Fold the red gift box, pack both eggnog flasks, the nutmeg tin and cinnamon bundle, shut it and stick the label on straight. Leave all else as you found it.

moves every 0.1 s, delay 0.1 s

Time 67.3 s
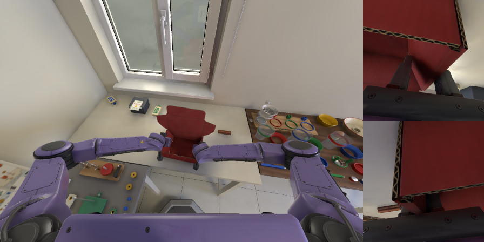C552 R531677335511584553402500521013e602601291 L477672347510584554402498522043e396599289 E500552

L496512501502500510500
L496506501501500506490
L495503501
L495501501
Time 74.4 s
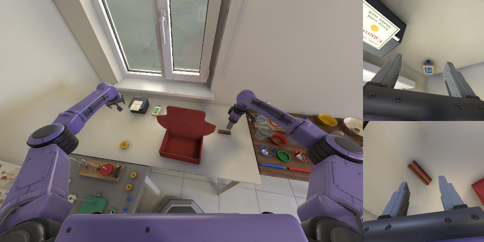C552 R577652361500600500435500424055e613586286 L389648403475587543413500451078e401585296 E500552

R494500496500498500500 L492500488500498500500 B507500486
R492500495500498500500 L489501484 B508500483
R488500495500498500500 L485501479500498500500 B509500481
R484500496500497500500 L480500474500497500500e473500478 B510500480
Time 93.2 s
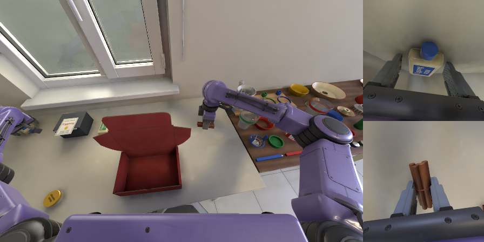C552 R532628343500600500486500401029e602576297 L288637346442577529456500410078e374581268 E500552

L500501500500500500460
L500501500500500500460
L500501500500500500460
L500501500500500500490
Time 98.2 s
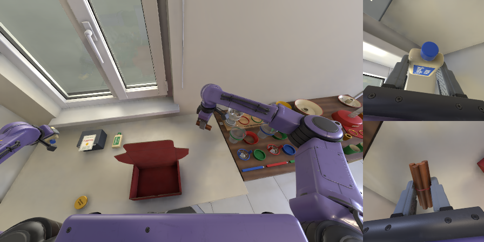C552 R531636348500600500449500414029e599578299 L327641335457578546428500431052e367574232 E500552

R500513509500519500500 L566509485499517499500e504492474
R500513509500519500500 L565509485499517499500e504491478
R499513509500518500500 L565509485500516499500
R499513509501518500500 L565509485500516500500
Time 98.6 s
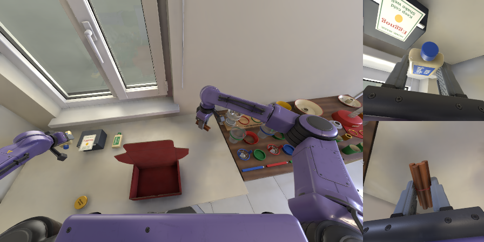C552 R531640351500600500432500427029e597578300 L348643330466578552416500445052e368571223 E500552

R499512509501518500500 L566509484500517500500
R500513509501519500500e493506503 L566509484499517500500
R500513509500518500500 L566509484499517499500
R500512508500516501500 L558508486499515499500
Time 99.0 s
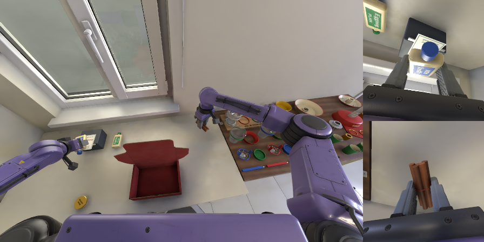C552 R530644354501600500418501442029e595579301 L369646325476578557408500462052e369570218 E500552

R500508505500511501500 L539505491
hold
hold
L501500499
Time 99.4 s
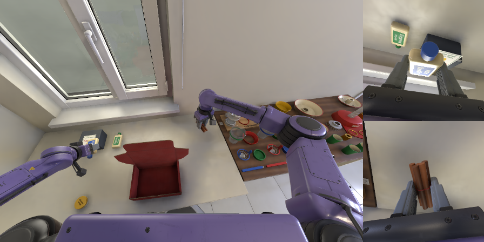C552 R530647356500600500412500453029e593581301 L381648322483579559404500472052e369570217 E500552

hold
hold
B494500498
B483500495
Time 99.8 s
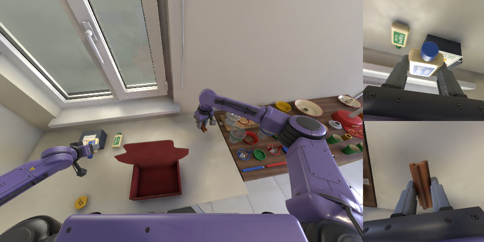C552 R530647356500600500412500453029e593581301 L382649322483579559404500472052e369570217 E500552

R500499499 B468500490
B455501486
B444501482
B438501481
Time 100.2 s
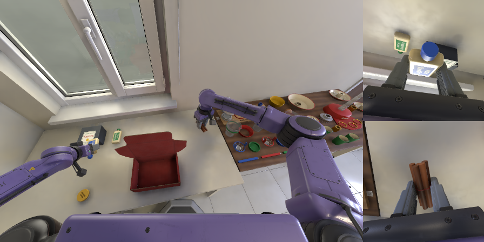C552 R530648356500600500412500453029e593581304 L382649322483579558404500472052e369570218 E500552

B436501481
R500500500 L500500501 B437501480
B442501481
L500500501 B451501485
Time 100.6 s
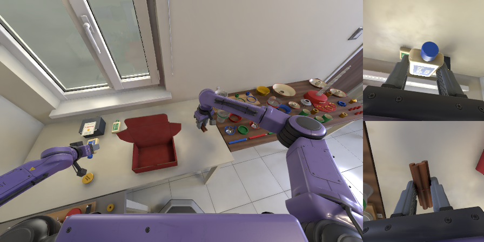C552 R530647356500600500412500453029e593581305 L382649322483579559404500472052e369570219 E500552

R500500501 B463501489
B477500494
hold
hold
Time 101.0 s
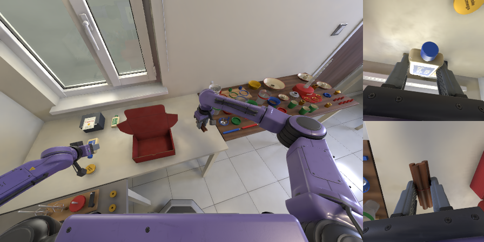C552 R530647357500600501412500453029e593581303 L381648323483579559404500472052e369570219 E500552

hold
hold
hold
hold
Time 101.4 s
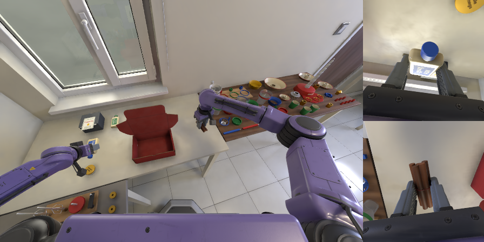C552 R530647356500600500412500453029e593581301 L382649322483579559404500472052e369570216 E500552

hold
hold
hold
hold
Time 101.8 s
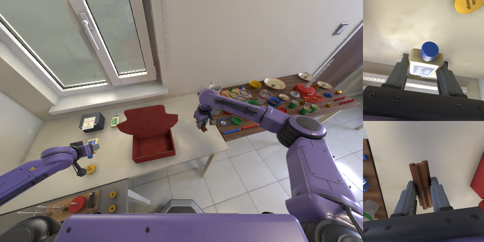C552 R530647356500600500412500453029e593581301 L382649322483579559404500472052e369570217 E500552

hold
L521500504
L543501509500501500500
L561502514
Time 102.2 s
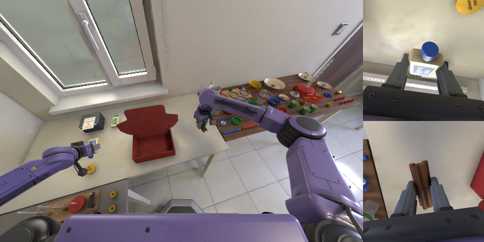C552 R530647356500600500412500453029e593581302 L384649323483579559404500472052e369570218 E500552

L567502515500502500500
L568502515
L568502514500502500500
L568502514
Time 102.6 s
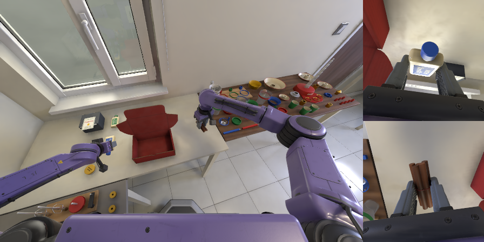C552 R530647356500600500412500453029e593581301 L405650327484579559404500473052e367575231 E500552

L568502514500502500500
L568502515e515518569
L568501515500502499500e522519568
L568502515500502499500e528519567
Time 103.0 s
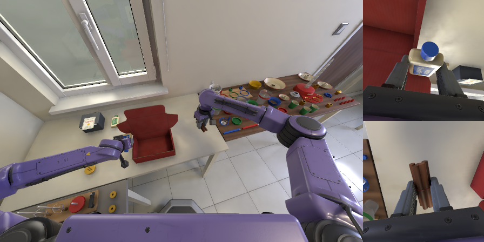C552 R530647356500600500412500453029e593581301 L427651332484579559403500475052e369580253 E500552

L568502514e534519565
L568502514500502500500e540518563
L567504514e545517559
L562513515499502500500e546519550
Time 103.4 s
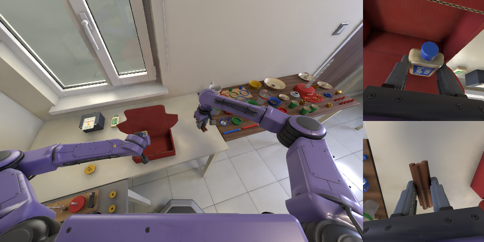C552 R530647356500600500412500453029e593581301 L449651337486580559403500476052e379586274 E500552

L553525514
L536542512499501499500
L519553509499501499500
L506554505
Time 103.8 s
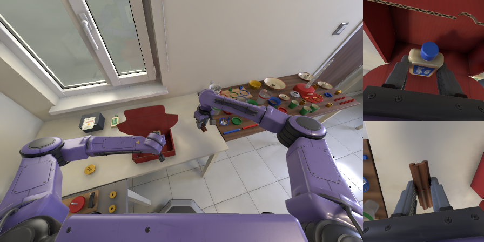C552 R530647356500600500412500453029e593581301 L465660342486580558403500477052e393592289 E500552

L501546503
L499536501e508516499
L499527500
L499516500
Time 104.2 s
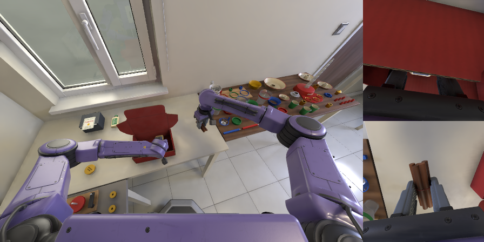C552 R530647356500600500412500453029e593581301 L466675343487581558402500478052e398598291 E500552

hold
hold
hold
hold
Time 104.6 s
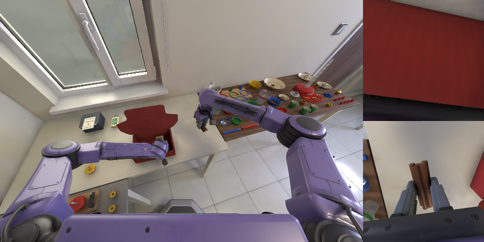C552 R530647356500600500412500453029e593581302 L466677344487579559402500478052e399600291 E500552

L500500501500500500500
hold
hold
hold
hold
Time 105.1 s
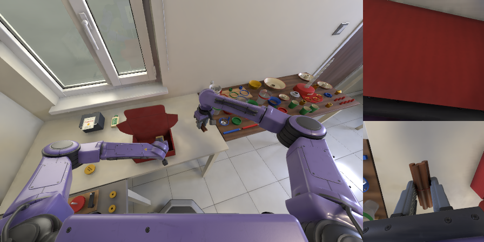C552 R530647356500600500412500453029e593581301 L466677343487579559402500478052e399600290 E500552

hold
L499500500500500500513
hold
hold
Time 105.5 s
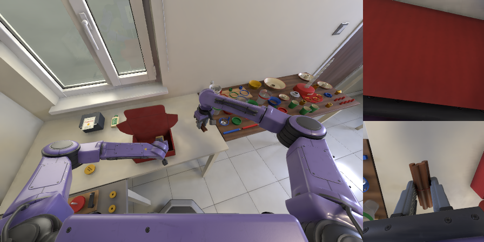C552 R530647356500600500412500453029e593581301 L466677344487579559402500478065e399600290 E500552

hold
L500495498494500499500
L499485497487499497500
L499474496480499496500
L499467496477500495500
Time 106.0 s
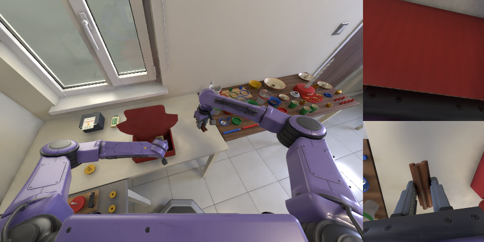C552 R530647356500600500412500453029e593581301 L466676343487582555402500478065e398599291 E500552

R488501497500501500500 L499464496476500494500
R466503492500504500500 L499462496476500494500e494479502
R444505487500507500500 L495461495476500494500
R431506485500508500500e454503515 L487459493476500495500
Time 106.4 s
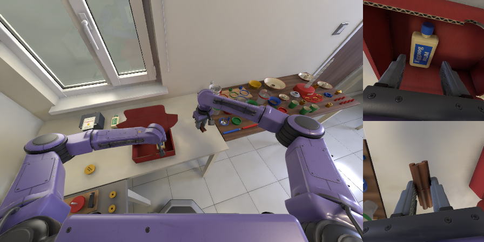C552 R527647355500600500411500454029e591581302 L465665342492594533403500477065e395590292 E500552

R427506484500509500500e448503514 L472461491481500495500
R426506483500509500500e445503511 L456468488489500497500
R427506483501509500500e442502508 L443477485497500499500
R427505483501509500500e439503504 L434483484502500501500
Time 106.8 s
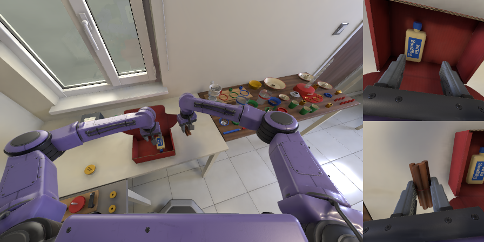C552 R505650350500600500407500463029e575581307 L459653339498599511403500478065e390584288 E500552

R427505483501508500500e437505499 L431486483504500501500
R427506483500508501500e435506494 L430487484504500502500
R435516484500508501500e437511490 L430487484504500502513
R448531488500507501500e444517486 L431487484504500502500
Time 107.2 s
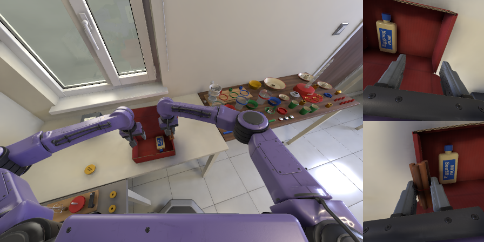C552 R481652345501600500404501472029e554583308 L437648334497599515402501478065e376580272 E500552

R466545492e458525484 L431487484505500502500
R483551496e471527486 L431486484505500501500
R494548499e483526487 L432488491505500502500
R500539500 L434492501505500502500
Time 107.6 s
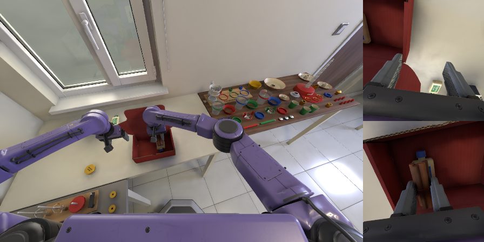C552 R467663342501600499403500478029e538589303 L415643329496598520402501478078e369577251 E500552

R501527501501500500500 L443499520505500502500
R502515501 L456507540505499501500
L468513556505499501500
L476517565505500502500
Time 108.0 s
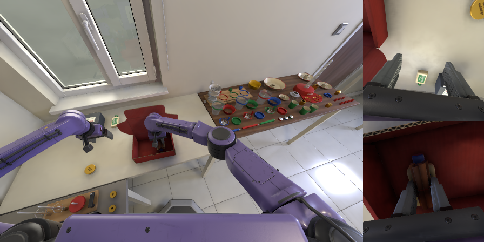C552 R467674342500600500402500478029e535595300 L395642333495597525402500478078e367575243 E500552

R501501501 L479518568506500502500
L480518568506500502500
L480518568506500502500e519513549
L480518568506500502500e524517552
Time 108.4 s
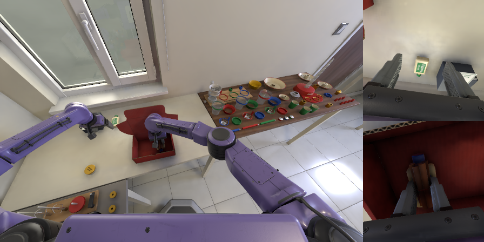C552 R467674342500600500402500478029e535595300 L387648354493595531403500478078e370578258 E500552

L481522566506500501500
L483528563505500501500
L487536550504500501500
L493543532
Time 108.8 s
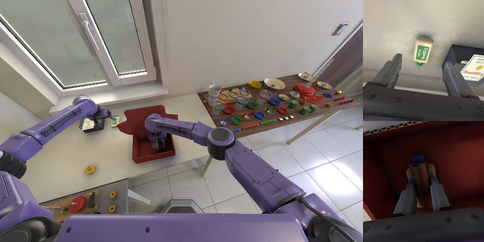C552 R467675342500600500402500478029e535595300 L380655376493593536402501478078e379584275 E500552

L497539515
L500527505502499501500
hold
hold
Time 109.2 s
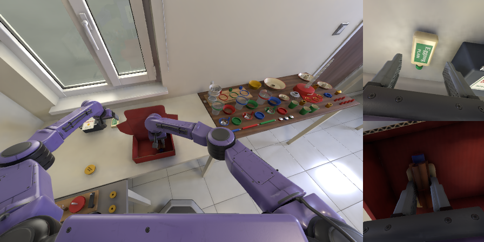C552 R467675342500600500402500478029e535595300 L378667384492592538402500478078e387589283 E500552

hold
hold
R500500500500500500513 L499512508500501500500
R500496499 L498524515
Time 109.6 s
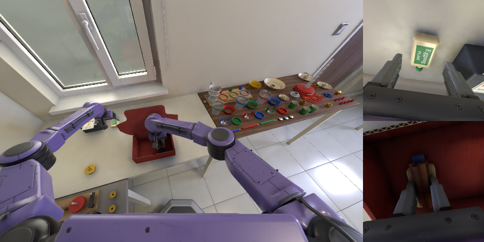C552 R467675342500600500402500478029e535595300 L378668384491592539403500477078e387590283 E500552

R501478499502500501500 L498533515
R504457499504500501500e526477516 L499532510500501500460
R510442500505498503500e539469520 L500523503500500500460
R518439501505496505500e547468519 L501512500500500500460
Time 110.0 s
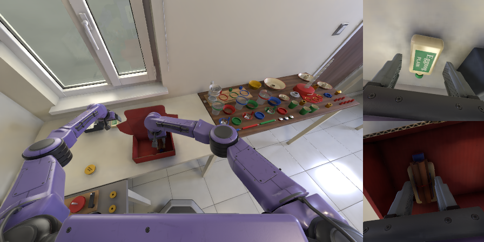C552 R467669342500600502402500478042e538592302 L378676388492592538402500478076e395595289 E500552

R533449505503493508500e561476516 L500504498500500501460
R546463510501489511500e574487510 L500504499500500501490
R556475514499486513500e580498503 L500504500500500500490
R561480516498485515493e579504496 L500504500500500500490
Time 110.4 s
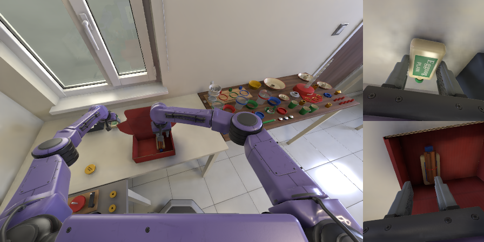C552 R475652343492599507404494471042e556583308 L378678389492592539402501479051e397596291 E500552

R562482516497484515500e576507488
R561484516498484515493e569510483
R560485519498484515500e559509481
R557486524498484515493e546512481
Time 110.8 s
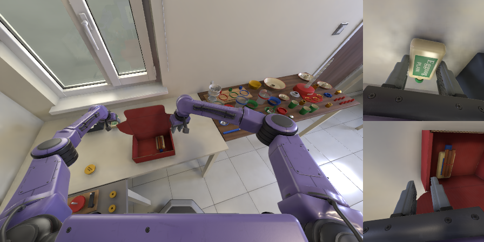C552 R495645348475597502413478456029e581585306 L377678388492592539402501479051e397596291 E500552

R548490536498484515500
R537494544498484515493
R523498537499488511500
R511500522500493506494
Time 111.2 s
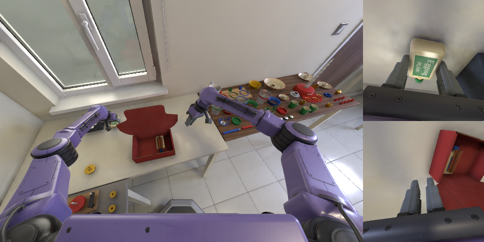C552 R511641358459591494427463442015e592588301 L377678388492592539402500479051e397596291 E500552

R503501508500498502500
R500501502500500500497
hold
R499501501500500500497
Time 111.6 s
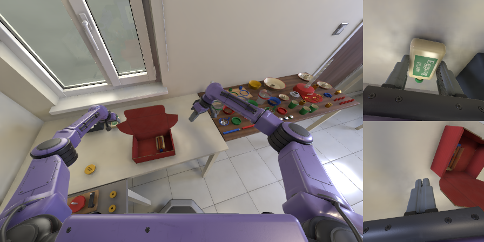C552 R514641363454588491433459438001e590589302 L377678388492592539402500479051e397596291 E500552

R499500501
hold
L500492500
L500470500e482486492
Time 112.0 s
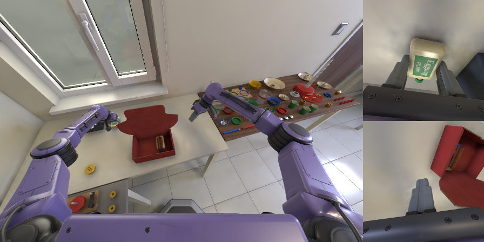C552 R514641363454588491433459438000e590589302 L377678388492592539402500479051e396596291 E500552

L500447501e474475487
L499431500e472470484
L500431490e470471480
L501441474499500500500
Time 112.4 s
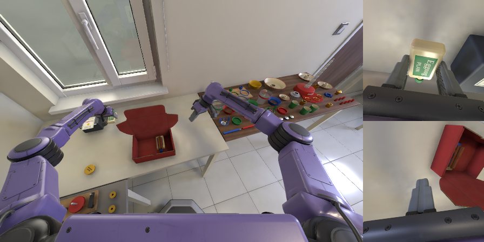C552 R514641363454588491433459438000e591589301 L378662388492592539402500479051e390590287 E500552

L501458457
L501477442498500500500
L502490432497500499500
L503497427
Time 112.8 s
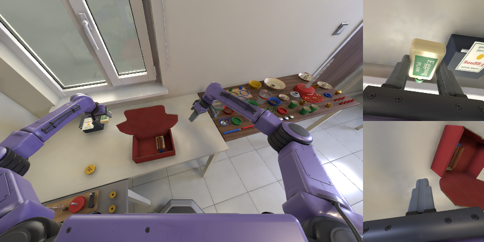C552 R514642363454588491433459438000e590589301 L378650375491592538402500478051e378582274 E500552

L503499425497500499500
L503500425497500499500
L503500426496500499500
L503501426
